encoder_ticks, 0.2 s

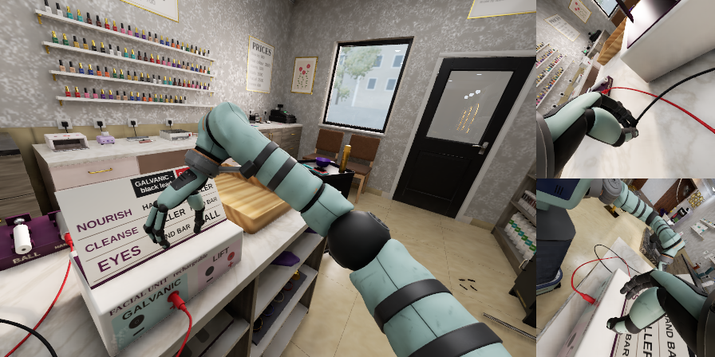R joints 106 36 -45 65 153 -122 -8, 556 -17 1046, 1 -4 -100, -35 94 -4, 43, tips 12 11 105, 21 67 105, 5 68 105. L joints 77 87 -48 110 104 -69 37, 573 281 938, 5 2 -100, -89 46 -3, 6, tips 14 -30 104, 20 -48 105, 6 -49 105. Torso joints 137. Base. Camera 234 -33 1281, 86 -37 -36, -36 -93 10
3256,2454,1541,2785,3786,665,1958,43,12,11,105,21,67,105,5,68,105,2919,3043,1497,3299,3229,1263,2468,6,14,-30,104,20,-48,105,6,-49,105,137,0,0,2048

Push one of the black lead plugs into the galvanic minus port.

3256,2454,1541,2784,3786,665,1957,44,12,11,105,20,67,106,6,67,106,2899,3058,1525,3339,3262,1303,2371,0,17,-54,93,18,-37,100,4,-37,99,137,0,0,2048
